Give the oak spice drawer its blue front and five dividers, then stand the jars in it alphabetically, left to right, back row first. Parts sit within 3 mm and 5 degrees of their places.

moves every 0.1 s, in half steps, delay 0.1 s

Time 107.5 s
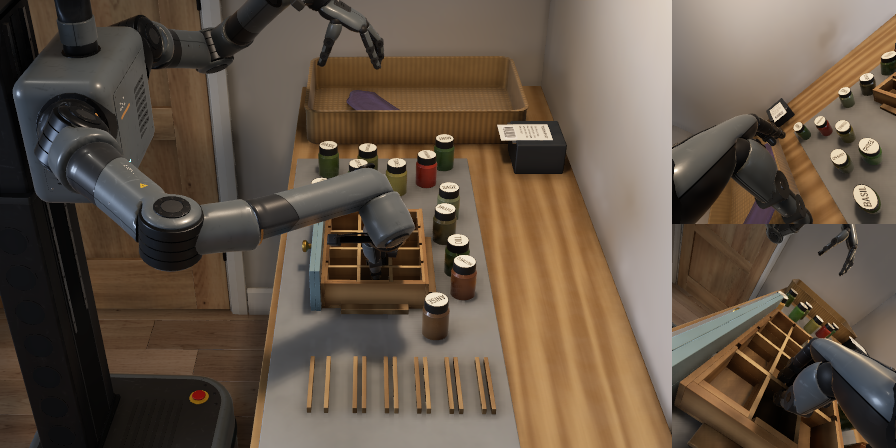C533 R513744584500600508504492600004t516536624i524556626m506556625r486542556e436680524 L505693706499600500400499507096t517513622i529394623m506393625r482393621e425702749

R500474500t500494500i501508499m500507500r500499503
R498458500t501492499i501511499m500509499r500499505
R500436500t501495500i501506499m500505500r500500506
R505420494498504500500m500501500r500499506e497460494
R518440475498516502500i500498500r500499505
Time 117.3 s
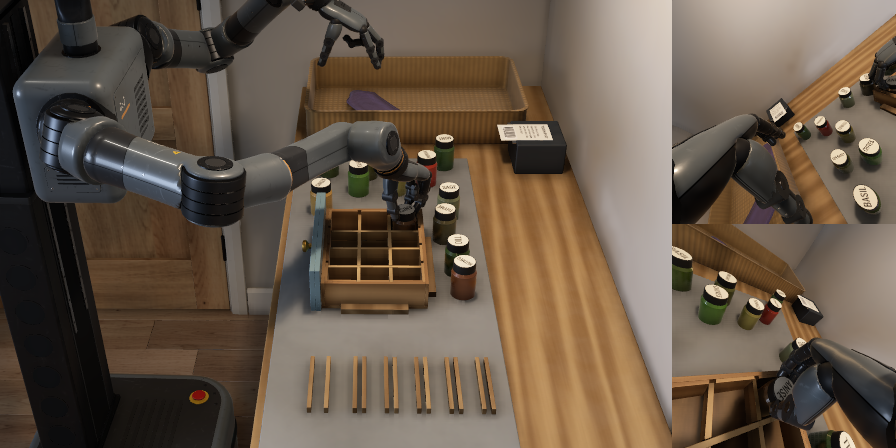C533 R529734619500600498569501572032t516523623i526570625m506571624r486543556e450672539 L505693706499600500400499507096t517513622i529394623m506393625r487460572e425702749

Lr500500497
Rt503521495i499489498m500489497 L496506496t500495501i499505501m500506500
Rt500499500i500499500m500499500 L489518487500502500500t500489502i499511501m500511500
Ri500501500m500501500 L478534476500504500500t500486502i499512501m500512500
R500500500t500499500i500501500m500502500 L467552463500504500500t500489501i499512500m500512500
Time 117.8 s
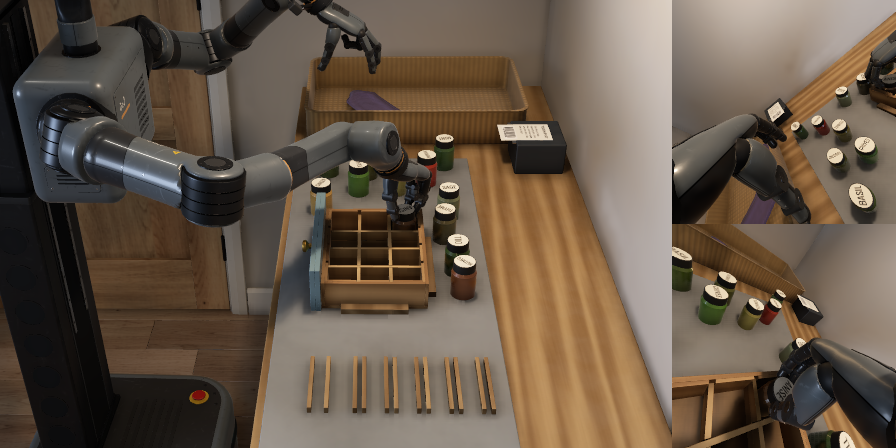C533 R529734619501600498569501572035t516521624i526571625m506572625r486543556e450672539 L504696704499600500400499508088t517506623i528403625m506401625r487460567e424703749

R500496500t500499500i500502500m500502500 L462564457500506500500i499511500m500512500
R498490500t500499500i500503500m500502500 L463568459i500504500m500510500
R500480500t501492500i501508500m500508500r500499504 L471570467498504500500t500496498i500504500m500505500
R500464500t501493500i501506500m500506500r500497506 L478570476498504500500i500500499m500501500
R496454482t500496500m500503500r500497507e489474483 L483568483t500492500i499507499m500505499r500499499
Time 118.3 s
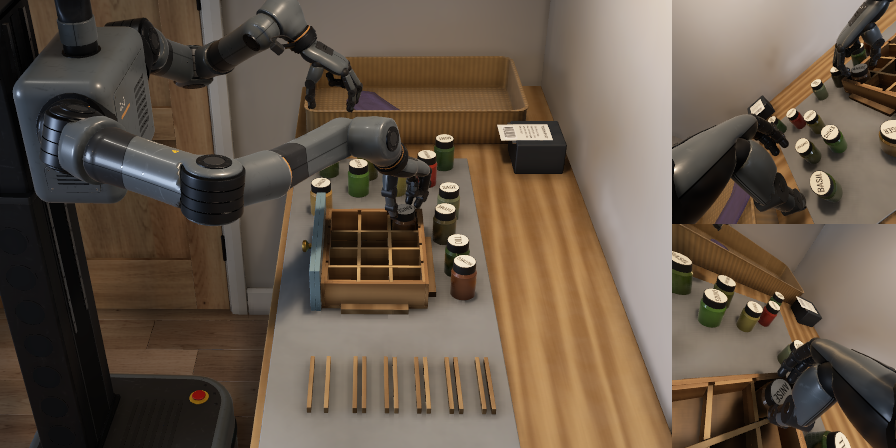C533 R529732620500600498569501572043t516518624i526576625m506577625r486543557e450671539 L495712694499600500401499512065t517496624i527414625m506416625r487460567e414712748

R486450453m500499500r500499505e473468464 L489564489500502500500t500499500i500502500m500501500r500499500
R479458424t500501500r500500504e460470450 L493554493t500495500i500503501m500502500
R474474403e447480441 L498542496t500499500i500499501m500498501
R471482395r500500502e439482440 L500526498i500499500m500499500
R469486393e436482446 L500512500
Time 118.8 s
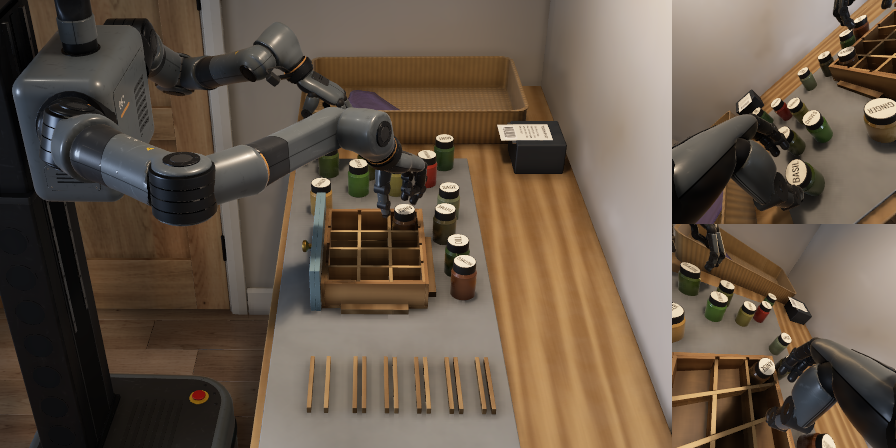C533 R523721602501600498569501572049t517514624i527579625m506579625r487540566e441664529 L492729691500600500401500514055t517489624i527418625m506417625r487459567e404716747

R471486395e434480452
R471486395
R471484393
R471486393
R471486393
